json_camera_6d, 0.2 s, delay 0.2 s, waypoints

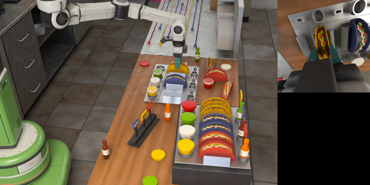R 219 -158 1997, 4 82 58, -20 57 -79, 37. Base. Camera 1917, -4 -82 -57
{"arm": {"position": [0.219, -0.158, 1.997], "rotation": [0.978, 0.081, -0.191, -0.203, 0.573, -0.794], "gripper": 0.037}, "base": [0.000, 0.000, 0.000]}

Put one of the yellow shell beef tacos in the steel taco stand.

{"arm": {"position": [0.219, -0.154, 1.999], "rotation": [0.979, 0.076, -0.188, -0.197, 0.571, -0.797], "gripper": 0.037}, "base": [0.000, 0.000, 0.000]}
